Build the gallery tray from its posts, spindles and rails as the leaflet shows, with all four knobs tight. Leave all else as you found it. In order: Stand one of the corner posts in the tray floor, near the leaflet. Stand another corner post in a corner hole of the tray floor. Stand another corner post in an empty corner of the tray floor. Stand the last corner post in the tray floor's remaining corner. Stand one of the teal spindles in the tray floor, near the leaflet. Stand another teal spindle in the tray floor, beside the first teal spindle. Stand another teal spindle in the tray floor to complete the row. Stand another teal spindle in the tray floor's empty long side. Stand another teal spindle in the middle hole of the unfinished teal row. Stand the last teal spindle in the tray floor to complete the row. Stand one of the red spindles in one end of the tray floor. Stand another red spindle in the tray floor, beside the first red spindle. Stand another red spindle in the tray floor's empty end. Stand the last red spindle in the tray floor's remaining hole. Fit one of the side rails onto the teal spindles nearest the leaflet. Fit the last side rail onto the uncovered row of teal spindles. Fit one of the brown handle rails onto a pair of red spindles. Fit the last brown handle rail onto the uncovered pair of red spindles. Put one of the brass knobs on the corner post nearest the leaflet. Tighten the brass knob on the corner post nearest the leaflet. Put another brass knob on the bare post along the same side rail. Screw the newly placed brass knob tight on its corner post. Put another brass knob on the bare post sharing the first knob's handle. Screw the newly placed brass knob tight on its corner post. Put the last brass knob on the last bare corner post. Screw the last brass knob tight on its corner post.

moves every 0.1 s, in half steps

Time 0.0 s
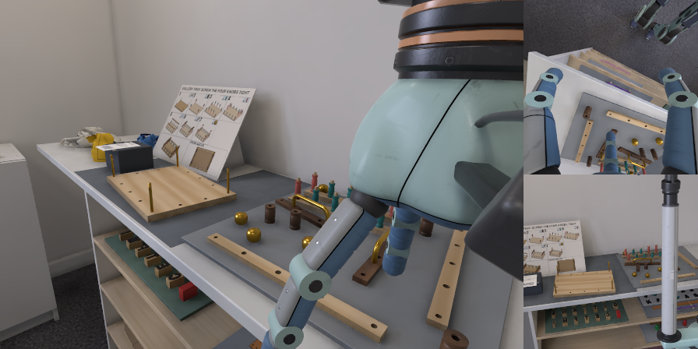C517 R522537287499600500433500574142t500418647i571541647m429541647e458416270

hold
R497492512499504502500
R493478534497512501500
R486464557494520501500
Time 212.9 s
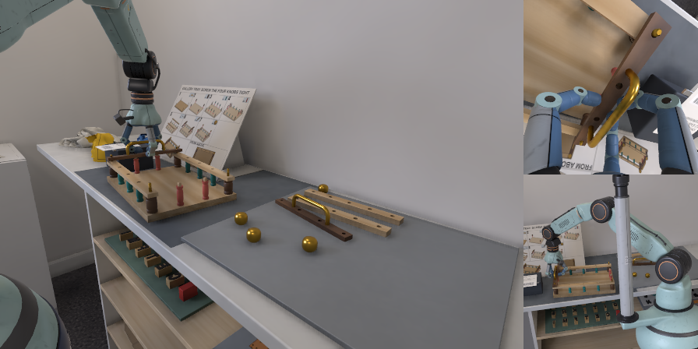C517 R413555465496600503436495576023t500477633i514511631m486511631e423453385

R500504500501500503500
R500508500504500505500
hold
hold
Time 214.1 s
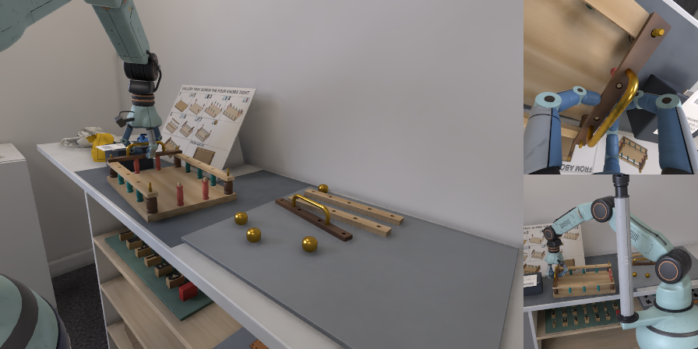C517 R413556465494600505436492576024t500475633i514511631m486511631e424452384

Rt500490500i512506501m489505501
Rt500492499i511505501m489504501
Rt500496500i509503501m491503501
Rt500501500m495501501
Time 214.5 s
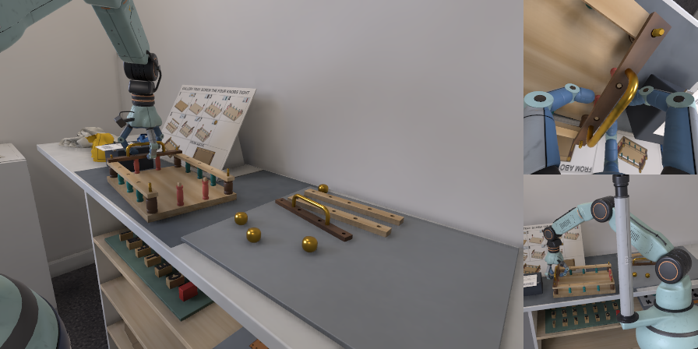C517 R413556465494600505436492576045t500467633i525516632m475515632e424452384

R500486500t500502500
R500460500
R504432498
R510410492500504500500
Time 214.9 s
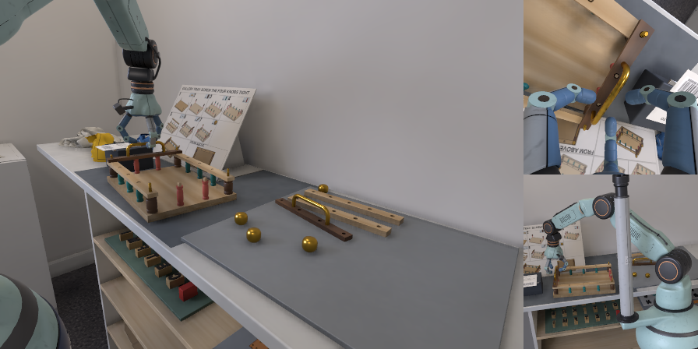C517 R413548465494600505436492576045t500469633i526515632m474515632e424448382

R529414480500512500500
R557438465498524499500
R575472455497532501500
R583498450497536501500
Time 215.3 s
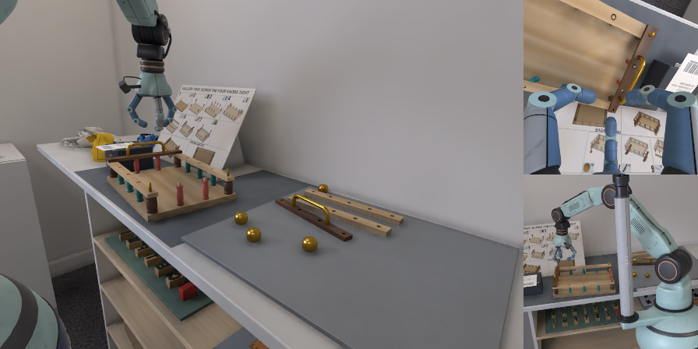C517 R426534457495600506452492587045t500469633i526515632m474515632e430437373

R586514448497536498500
R586520448497536498500
R586520448498536499500
R585518449498536499500
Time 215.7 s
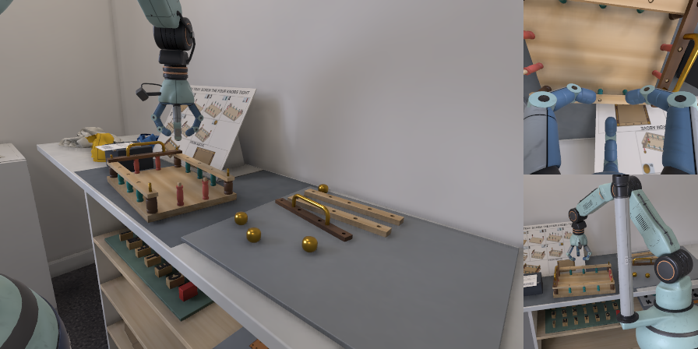C517 R445538445497600506478494597045t500469633i526515632m474515632e438432367

R586518448497536498500
R585520447496536500500
R584520448498538499500
R585520449498538499500
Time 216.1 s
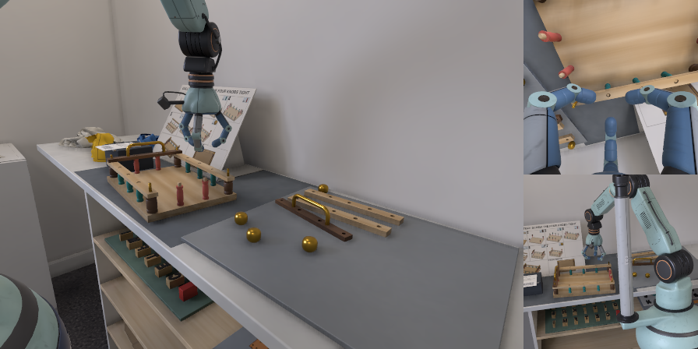C517 R462542435499600505502495600045t500469633i526515632m474515632e445429362

R586518448496536500500
R586518448496536500500
R585518449498536499500
R584518448498536499500
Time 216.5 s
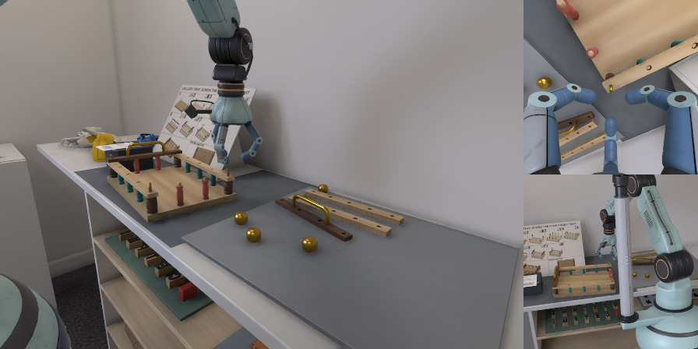C517 R483547422500600503533497594045t500469633i526515632m474515632e453429358

R586518448498536499500
R585520449498536499500
R585520449497536501500
R585518449497536501500
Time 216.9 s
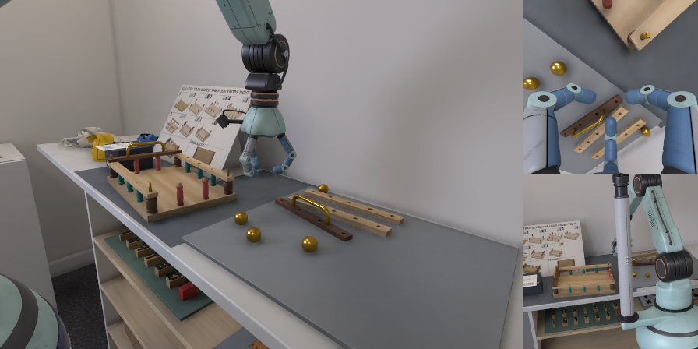C517 R499550412500600502555499584045t500469633i526515632m474515632e462431355

R586518448497536501500
R586518448498536499500
R580520451498534499500
R571522457498530499500
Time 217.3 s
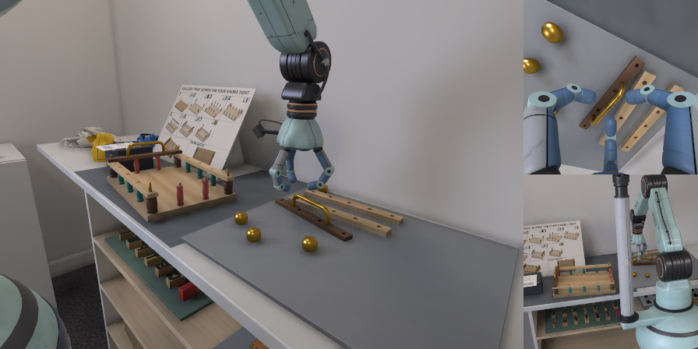C517 R518554400499600500575500566045t500469633i526515632m474515632e471435352

R552524469498522499500
R529524483498514499500
R511520493
hold
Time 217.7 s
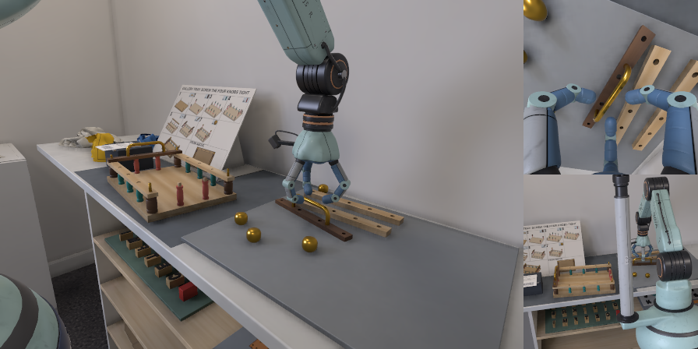C517 R526560395499600499582501557045t500469633i526515632m474515632e476439352

R500502500
R500500500500500500500
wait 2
R498516499
R498532499
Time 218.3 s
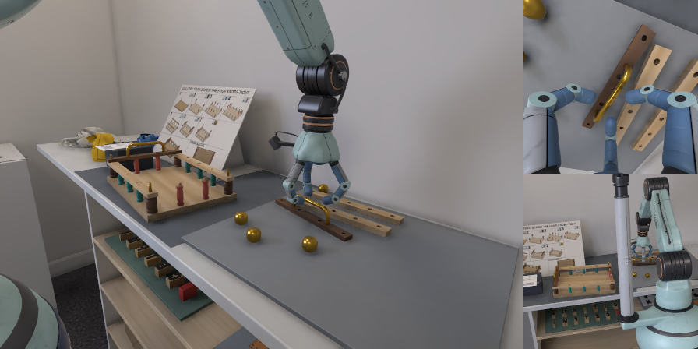C517 R525561395499600499582501557045t500469633i526515632m474515632e477439352

R500536500
R500530500
R500524500
R500516500
